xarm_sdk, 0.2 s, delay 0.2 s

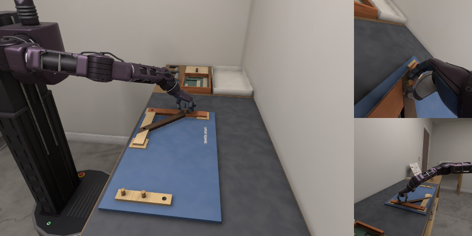R 658 57 904, 5 1 -100, 98 19 5, 30, tips 13 16 105, 20 59 106, 6 58 105, -8 34 55, -18 33 50. Base. Camera 723 -835 1406, -10 85 -52, 99 12 1
arm.set_servo_cartesian([657.9, 57.1, 904.5, 177.2, 0.0, 100.8])
arm.set_gripper_position(313)
arm.move_thumb(12.6, 16.1, 104.8)
arm.move_index(20.3, 58.5, 105.5)
arm.move_middle(5.6, 58.3, 104.8)
arm.move_ring(-7.9, 33.7, 55.2)
arm.move_little(-17.6, 32.6, 49.6)
base.move(0.0, 0.0, 0.0)

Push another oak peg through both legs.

arm.set_servo_cartesian([654.1, 30.8, 942.5, 177.2, 0.0, 99.8])
arm.set_gripper_position(372)
arm.move_thumb(12.5, 15.2, 104.8)
arm.move_index(20.3, 62.5, 105.5)
arm.move_middle(5.6, 62.3, 104.8)
arm.move_ring(-8.0, 33.9, 54.7)
arm.move_little(-17.3, 32.5, 49.7)
base.move(-0.1, 0.2, 0.0)
